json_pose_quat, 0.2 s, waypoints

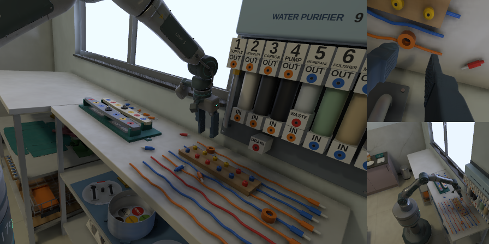R 756 104 918, 28 9 -96, -28 96 1, 43. Base. Camera 292 -493 1197, 50 80 -33, 87 -48 15
{"arm": {"position": [0.756, 0.104, 0.918], "rotation": [0.145, -0.141, 0.979, 0.027], "gripper": 0.043}, "base": [0.000, 0.000, 0.000]}

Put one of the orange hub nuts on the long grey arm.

{"arm": {"position": [0.777, 0.080, 0.895], "rotation": [0.163, -0.142, 0.976, 0.021]}, "base": [0.001, 0.001, 0.000]}
